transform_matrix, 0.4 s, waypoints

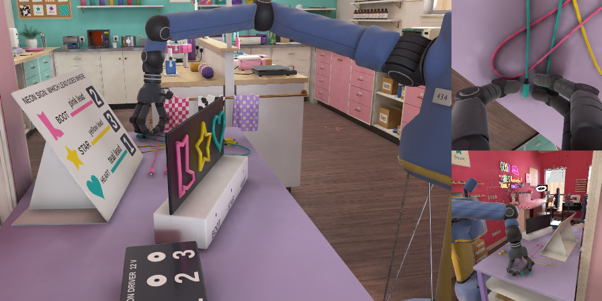R 783 -699 7, 12 7 -99, 87 48 13, 18, tips 0 -21 158, 15 20 160, -15 20 160. Base. Camera 1203 697 391, -43 -85 -30, -89 46 -1
matrix: -0.484 0.867 0.116 0.783 0.875 0.480 0.068 -0.699 0.003 0.135 -0.991 0.007; gripper: 0.018; thumb: 0.000 -0.021 0.158; index: 0.015 0.020 0.160; middle: -0.015 0.020 0.160
base: 0.000 0.000 0.000

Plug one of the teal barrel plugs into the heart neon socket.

matrix: -0.484 0.867 0.117 0.783 0.875 0.480 0.068 -0.698 0.003 0.135 -0.991 0.002; thumb: 0.000 -0.021 0.159
